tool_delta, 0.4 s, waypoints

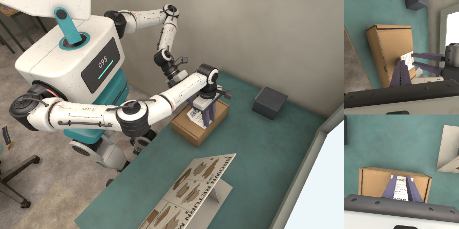R 112 737 489, 10 99 -10, -68 0 -74, 30. L 52 726 570, 52 68 -52, 50 -73 -46, 0. Base. Camera 826, -6 81 59, 100 7 0

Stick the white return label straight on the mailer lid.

R499500507500500500501 L500501499500500500513 B500500500
